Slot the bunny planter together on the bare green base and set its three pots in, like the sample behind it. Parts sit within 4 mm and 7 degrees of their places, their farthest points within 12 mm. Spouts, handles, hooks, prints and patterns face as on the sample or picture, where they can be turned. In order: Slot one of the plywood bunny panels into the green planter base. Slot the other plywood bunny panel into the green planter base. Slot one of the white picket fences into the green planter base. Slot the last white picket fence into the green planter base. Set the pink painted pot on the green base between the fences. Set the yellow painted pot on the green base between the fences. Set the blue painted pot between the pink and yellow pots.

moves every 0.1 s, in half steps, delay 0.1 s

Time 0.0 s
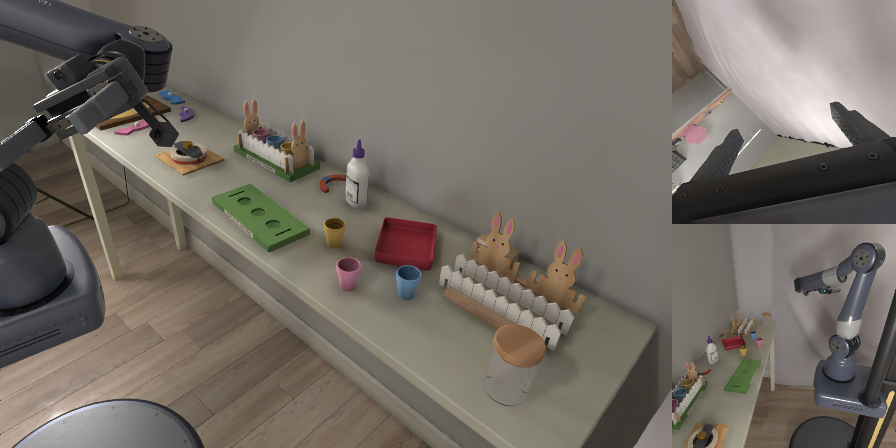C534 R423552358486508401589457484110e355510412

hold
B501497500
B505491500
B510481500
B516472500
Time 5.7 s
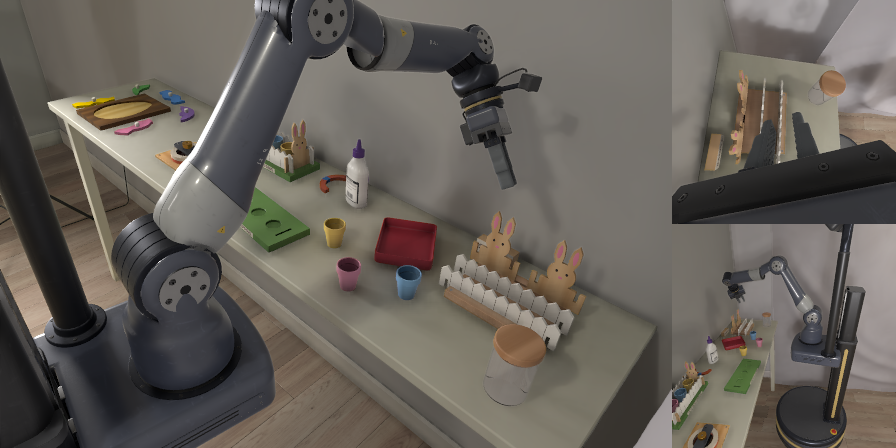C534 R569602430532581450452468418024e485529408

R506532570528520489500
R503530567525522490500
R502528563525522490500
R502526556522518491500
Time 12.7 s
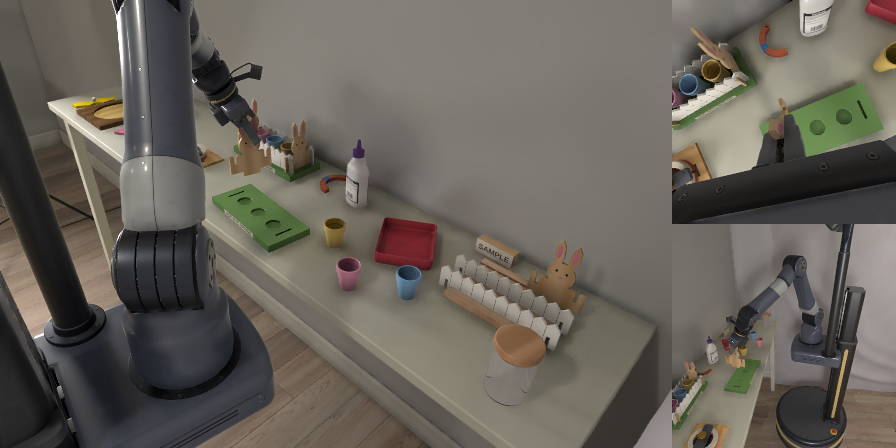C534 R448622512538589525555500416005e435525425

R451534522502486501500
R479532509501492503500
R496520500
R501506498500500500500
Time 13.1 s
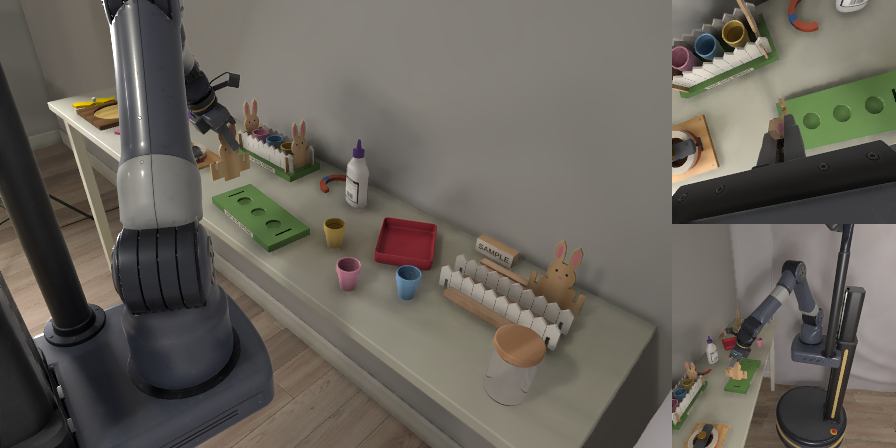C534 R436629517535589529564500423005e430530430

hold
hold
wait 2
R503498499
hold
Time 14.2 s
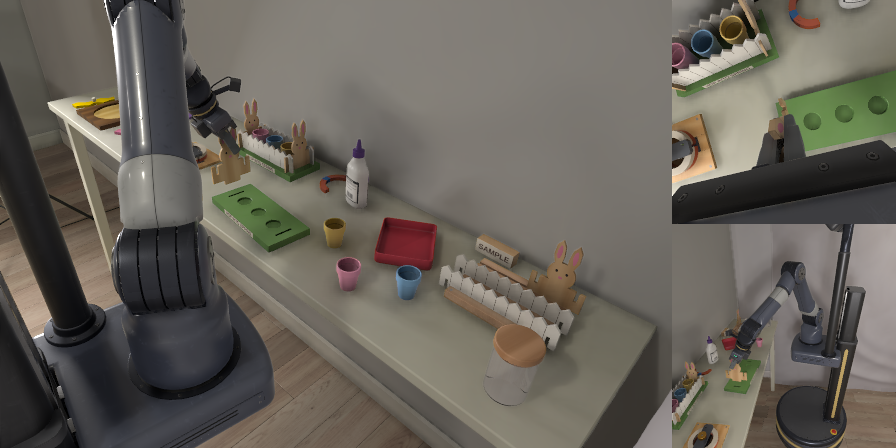C534 R436632518534589529564500423005e430530431

R505530504
R504526501
R503520499
R503510499
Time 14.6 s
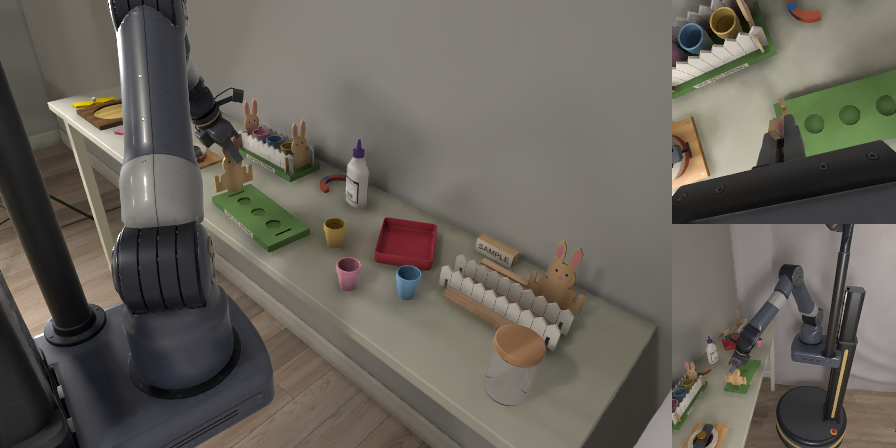C534 R437638518535589528563500423005e430533435

hold
hold
hold
R501500498500502500500
R501502498498502499500
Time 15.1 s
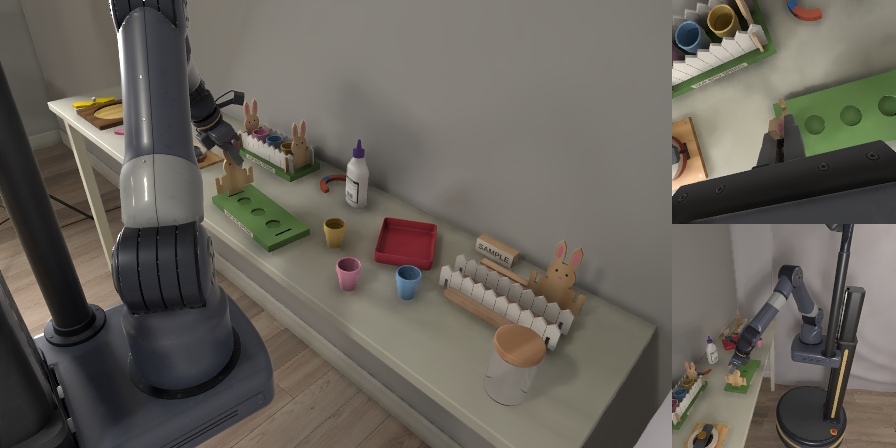C534 R438639518535589528563500423005e430534435

R501506498
R501508498
R501510498
R501510498
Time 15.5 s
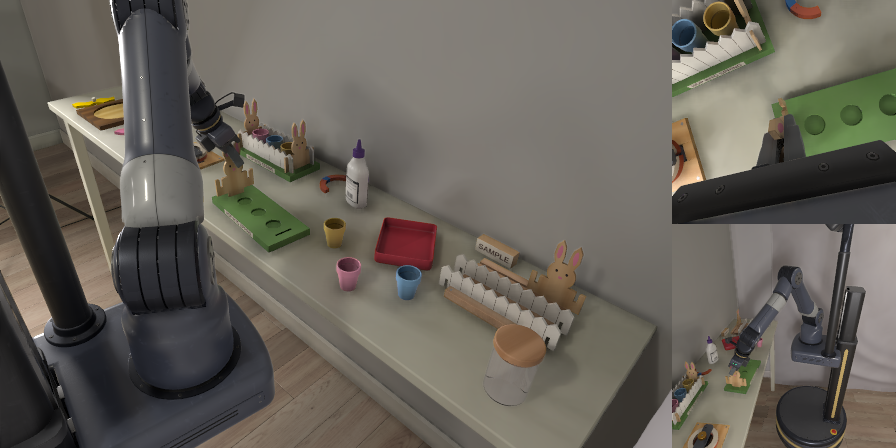C534 R438641518535589527563499422005e430535436

R501506498
hold
R499500497
hold
hold
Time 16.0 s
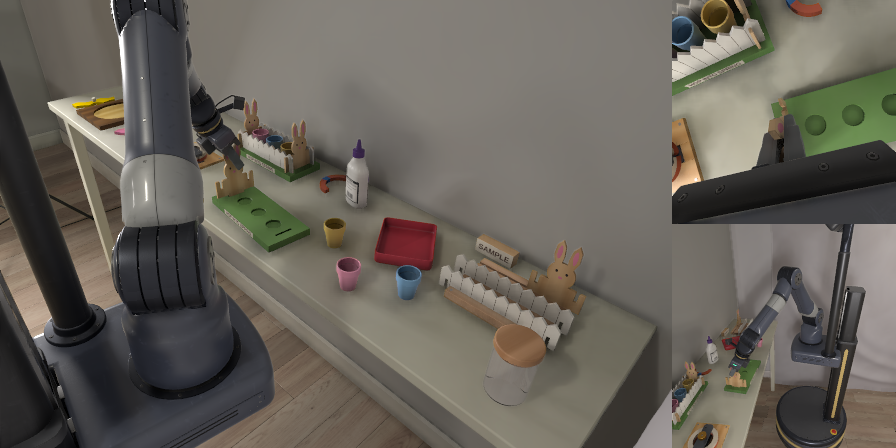C534 R437642519535589527563499422005e429536437

hold
R501504498
R501510498
R501512498
R501512498
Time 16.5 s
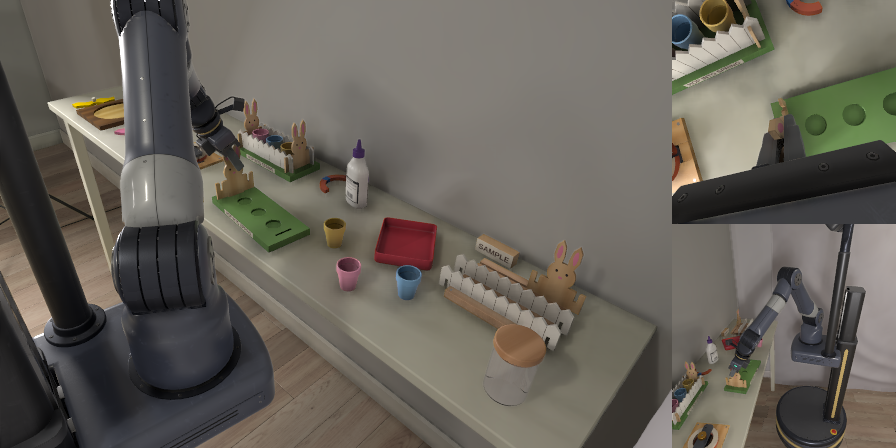C534 R437643519536589527563499422005e429536438

hold
hold
R501504498500500500511
R501500496
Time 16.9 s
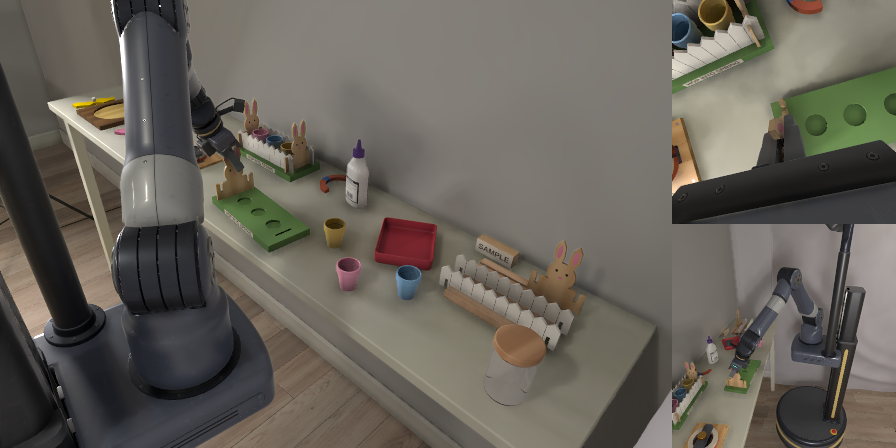C534 R437644519535589527563499422005e429536438

R501498498
hold
R501496498
hold
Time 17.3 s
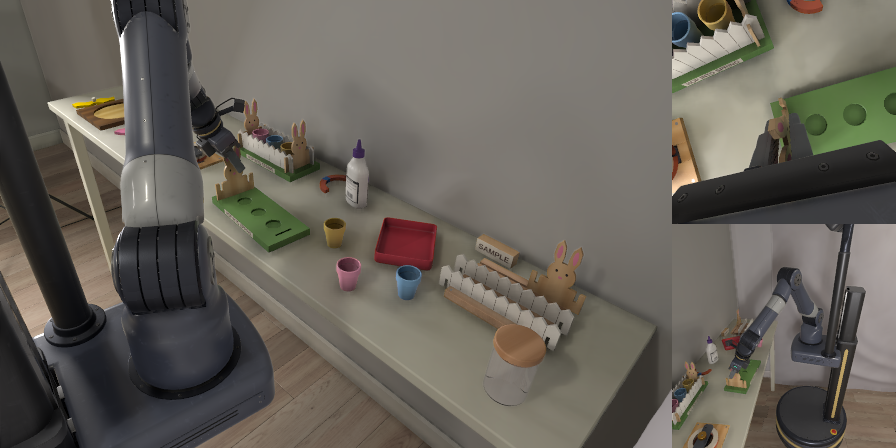C534 R437644518535590527563499422016e429536438

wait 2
R501480498500500500508
R501460498
R501440498
R501428496
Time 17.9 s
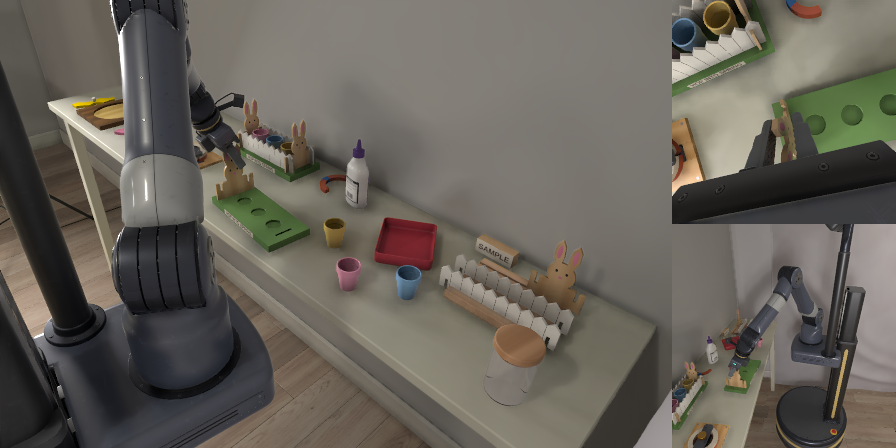C534 R437639518535589527563499422024e430534436

R501418496
R507416494500502500500
R533428480500510500500
R562448466500516500500
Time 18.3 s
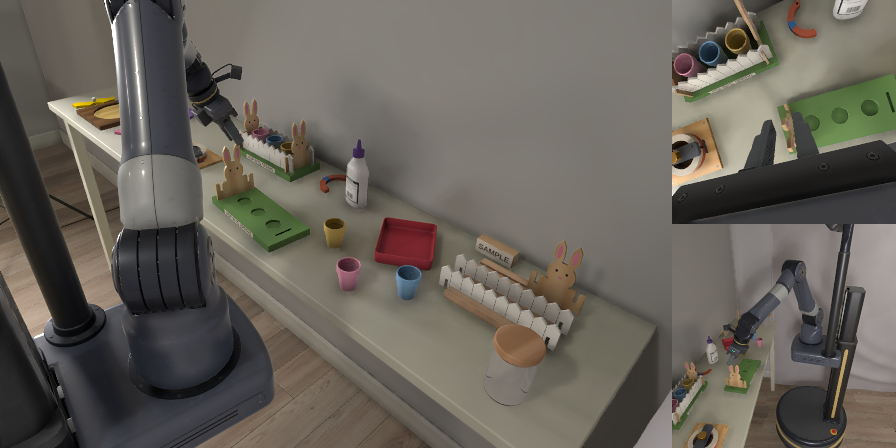C534 R438622518535590527562499422024e431528429

R584464452500522500500
R593476445501524498500
R599482441501526498500
R598486443500526500500
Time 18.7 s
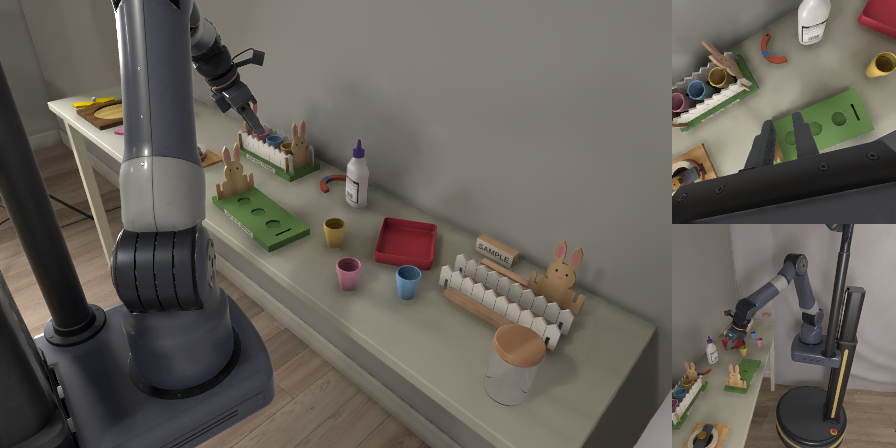C534 R452614511538590523552499415024e438522420

R600488444500526500500
R601490442500526500500
R599492441500526500500
R599494441501528498500
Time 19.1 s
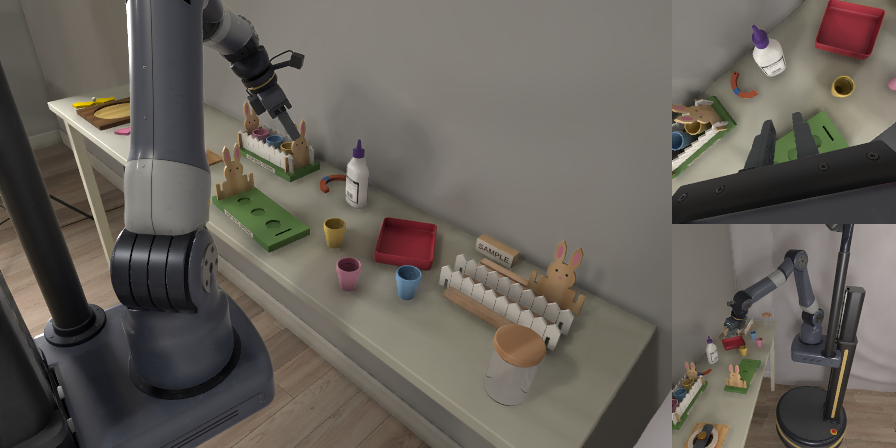C534 R476611497542589514532500405024e445519413

R596496442499526497500
R599494441498526499500
R599496441500526500500
R599498441501526498500
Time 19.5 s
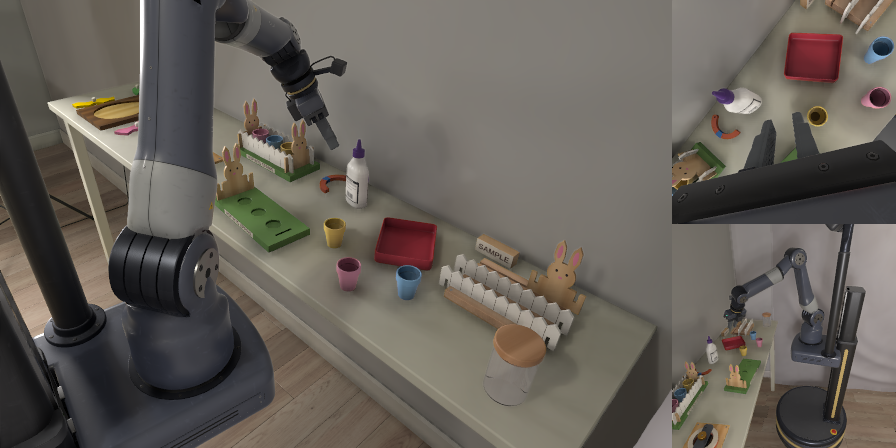C534 R498610485545589505512499401024e451517409

R597498440501526498500
R596498442500526500500
R596500442498526499500
R598500443499526497500
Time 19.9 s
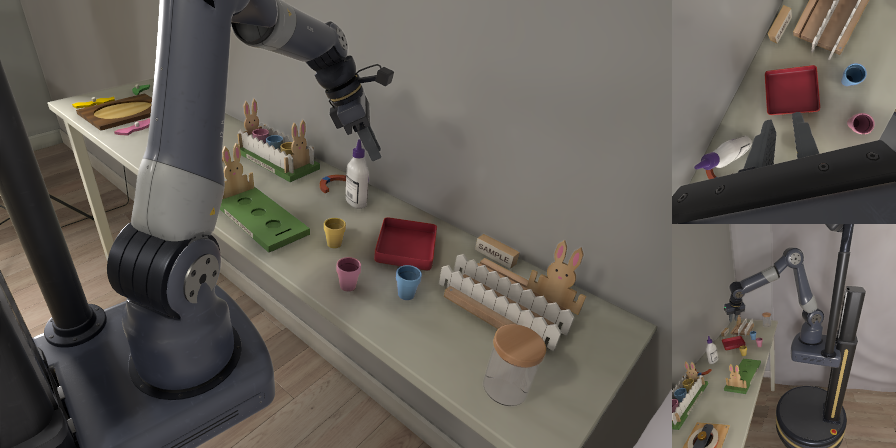C534 R519610472545589496493500400024e458518407

R596502442501526498500
R596502442500526500500
R596502442500526500500
R596504442501526498500
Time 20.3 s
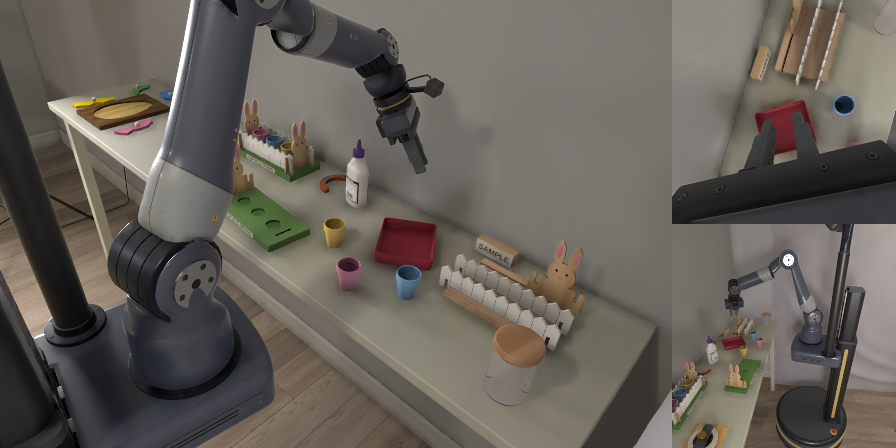C534 R541611460543589487473499404024e468520408

R596506442501526498500
R596506442501526498500
R594508443499526497500
R595510441498526499500
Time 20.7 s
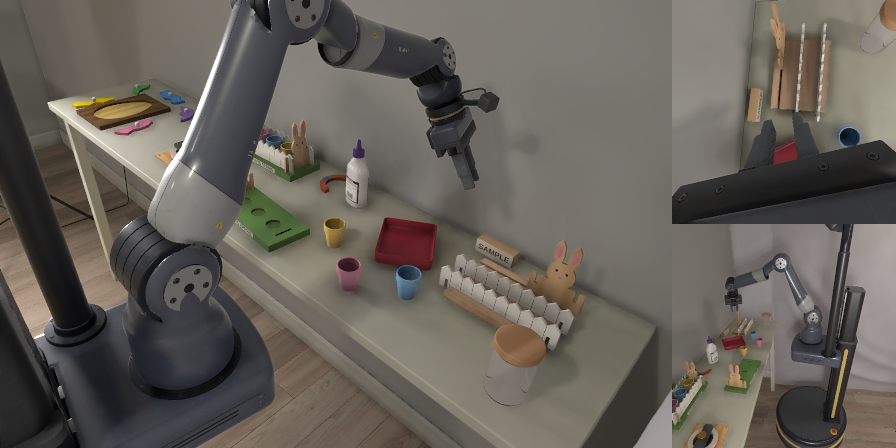C534 R562612448540589479454500411024e480526408

R592512443500526500500
R592514443501526498500
R588520448501524498500
R578526452501520498500
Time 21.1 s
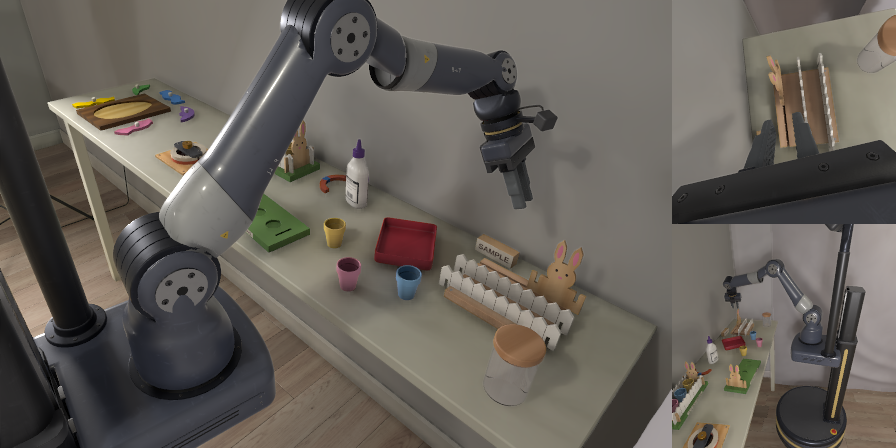C534 R583615435535589471437499422024e495535408

R553528467501514498500
R529526481498508499500
R511514493498504499500
hold
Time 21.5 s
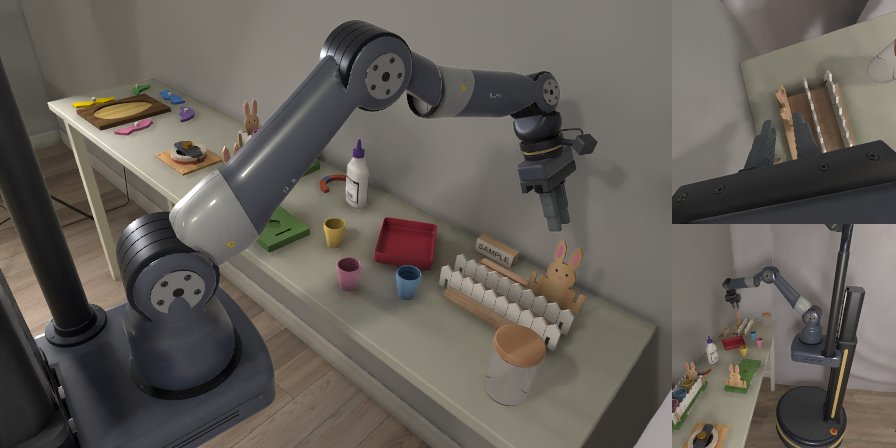C534 R596622428531589467429499430024e505545408

hold
hold
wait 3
R496498499
hold
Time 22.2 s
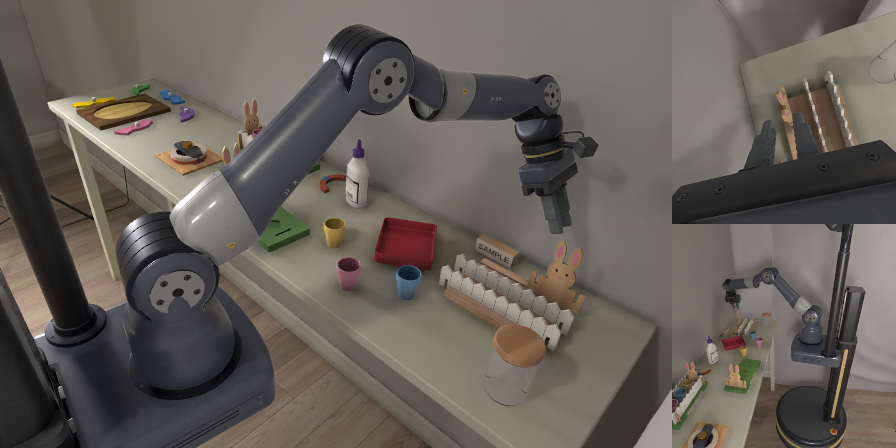C534 R596622428531589467428499430024e505546409

hold
hold
R505514493
R511532487
R518552479
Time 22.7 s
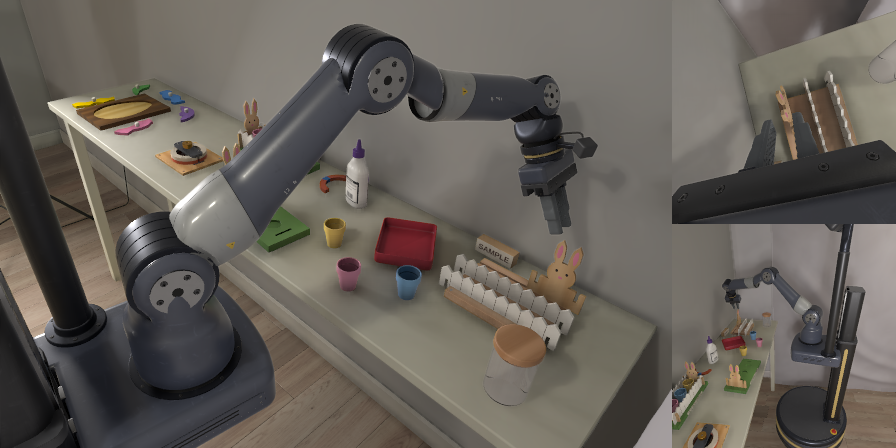C534 R596623428532589467428499430024e506546409

R522564476
R522566474
R519556477
R515542482
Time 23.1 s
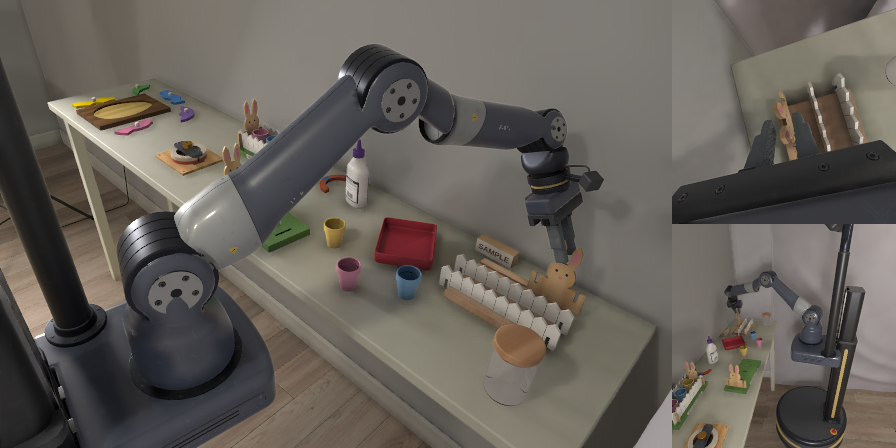C534 R601637423531589467428499430024e511553408

R511528489
hold
R499504497
hold
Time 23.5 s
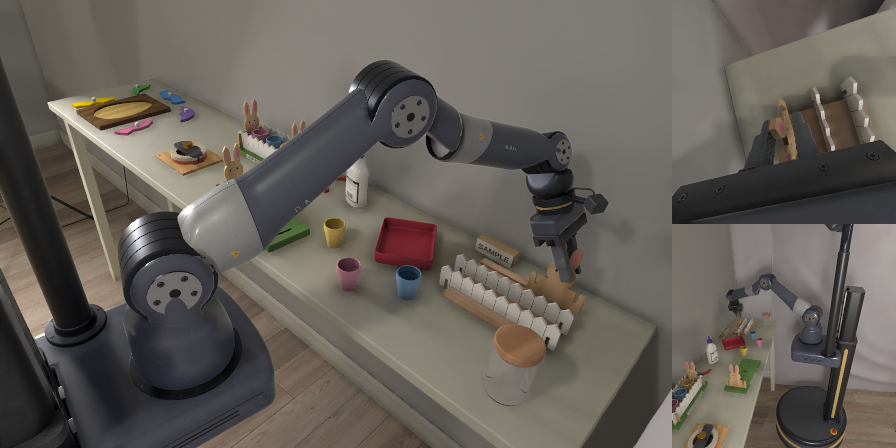C534 R604643420531589467428499430024e514557407

R498498499502498501476
R498498499
R499498497500500500500
hold
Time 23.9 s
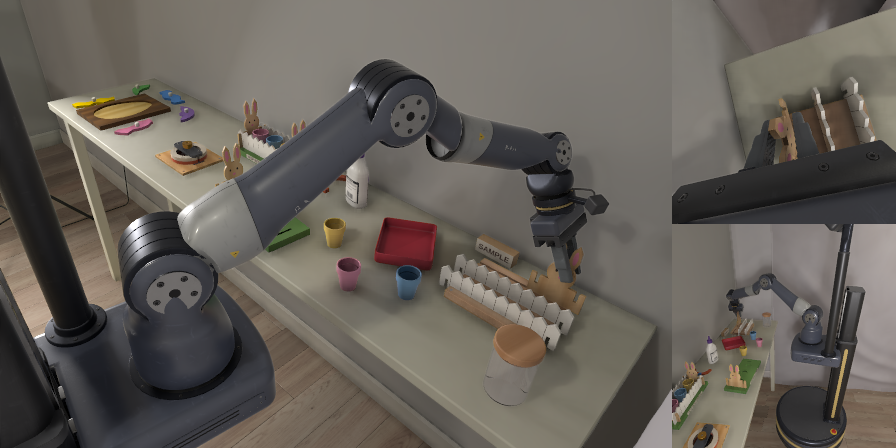C534 R604644420532589468429500430024e514557407

R498498499
hold
hold
hold
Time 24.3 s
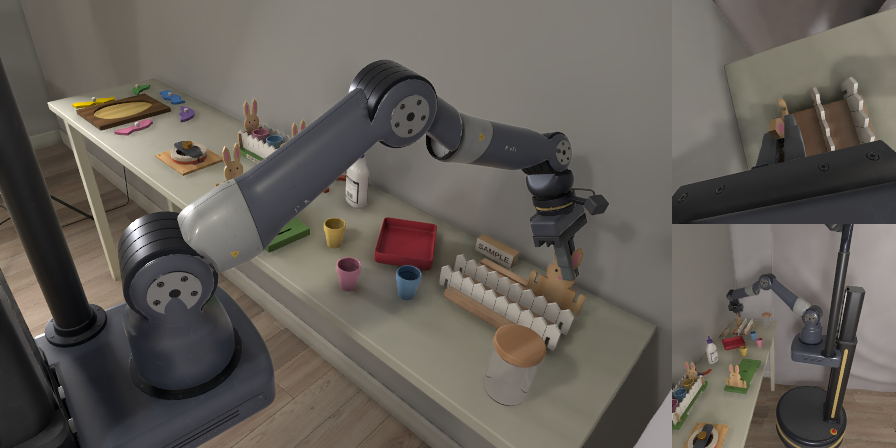C534 R604644420531589467429500430005e514557407

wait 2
R498482499
R498462499
R498442499
R496430499
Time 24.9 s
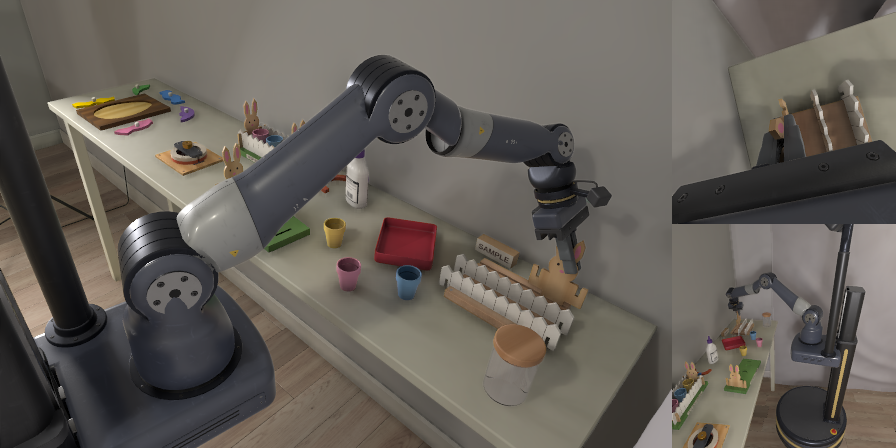C534 R604638420531589468429500430005e513555407

R483426504500496500500
R465428513500490500500
R440444524500482500500
R419458534500474500500
